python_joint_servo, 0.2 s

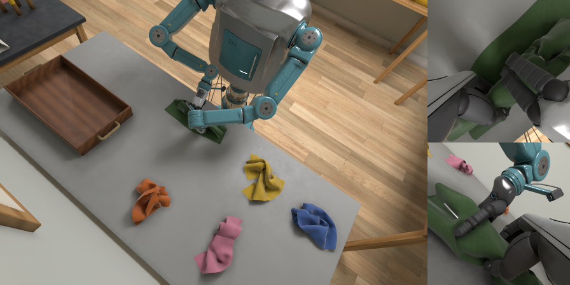R joints 62 23 -110 118 -11 -88 101, 402 -25 832, 33 5 -94, 93 17 34, 23, tips 16 24 124, 22 64 125, 4 60 126. L joints 58 5 -65 58 70 -106 49, 372 42 832, -92 0 -38, -38 0 92, 0, tips 17 -44 123, 21 -59 125, 4 -50 126. Torso joints 325. Base. Camera 949 357 1792, -44 -20 -87, -60 79 12
right.servo_j([1.080, 0.405, -1.913, 2.056, -0.190, -1.534, 1.765])
right.gripper.move(0.023)
right.move_thumb(0.016, 0.024, 0.124)
right.move_index(0.022, 0.064, 0.125)
right.move_middle(0.004, 0.060, 0.126)
left.servo_j([1.017, 0.089, -1.133, 1.016, 1.221, -1.856, 0.849])
left.gripper.move(0.000)
left.move_thumb(0.017, -0.044, 0.123)
left.move_index(0.021, -0.059, 0.125)
left.move_middle(0.004, -0.050, 0.126)
torso.move(0.325)
base.move(0.000, 0.000, 0.000)

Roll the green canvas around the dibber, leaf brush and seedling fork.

right.servo_j([1.081, 0.404, -1.914, 2.057, -0.191, -1.535, 1.763])
right.gripper.move(0.008)
right.move_thumb(0.016, 0.036, 0.122)
right.move_index(0.021, 0.056, 0.123)
right.move_middle(0.004, 0.054, 0.124)
left.servo_j([1.021, 0.099, -1.142, 1.037, 1.233, -1.855, 0.863])
left.gripper.move(0.007)
left.move_thumb(0.015, -0.032, 0.124)
left.move_index(0.021, -0.066, 0.125)
left.move_middle(0.004, -0.062, 0.126)
